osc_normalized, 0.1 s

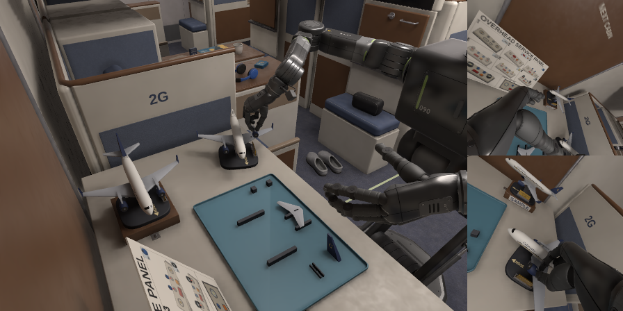R 499 -342 128, 0 -7 -100, 95 -30 3, 0, tips 22 41 124, 22 56 124, 6 40 64, -11 48 117, -20 38 54. L 592 193 366, 7 -98 -16, -93 -13 34, 96, tips 15 12 123, 21 -106 124, 4 -106 125, -13 -107 122, -28 -104 102. Base. Camera 928 464 694, -31 -73 -60, -91 41 -3

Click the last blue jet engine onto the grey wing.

[0.017, 0.016, -0.019, 0.000, 0.000, 0.000, 1.00, 0.000, 0.000, 0.000, 0.000, 0.000, 0.000, 0.000, 0.000, 0.000, 0.000, 0.000, 0.000, 0.000, 0.000, 0.000, -0.002, -0.002, 0.001, 0.000, 0.000, 0.000, -1.00, 0.000, 0.000, 0.000, 0.000, 0.000, 0.000, 0.000, 0.000, 0.000, 0.000, 0.000, 0.000, 0.000, 0.000, 0.000, 0.000, 0.000, 0.000]
